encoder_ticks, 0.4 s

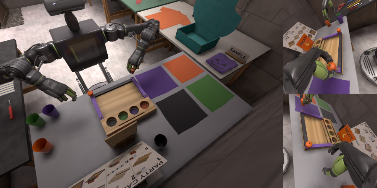R joints 103 72 -75 128 102 -73 14, 371 -204 153, 0 0 -100, 71 71 0, 56, tips 15 11 124, 23 82 125, 6 82 125, -10 40 66, -21 39 59. L joints 83 76 -62 124 116 -69 -14, 348 205 122, -6 -11 -99, -42 90 -7, 25, tips 15 -25 124, 23 -65 125, 7 -67 125, -10 -43 56, -22 -41 51. Torso joints 239. Base. Camera 882 -80 725, -46 31 -83, 54 84 1
3221,2870,1193,3499,3205,1220,2209,56,15,11,124,23,82,125,6,82,125,-10,40,66,-21,39,59,2987,2917,1339,3462,3369,1259,1884,25,15,-25,124,23,-65,125,7,-67,125,-10,-43,56,-22,-41,51,239,0,0,2048

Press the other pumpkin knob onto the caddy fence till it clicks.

3221,2870,1193,3499,3205,1220,2209,56,15,11,124,23,82,125,6,82,125,-10,40,66,-21,39,59,2957,2918,1323,3482,3328,1294,1882,10,17,-46,119,22,-55,122,7,-59,122,-10,-43,56,-22,-41,50,239,0,0,2048
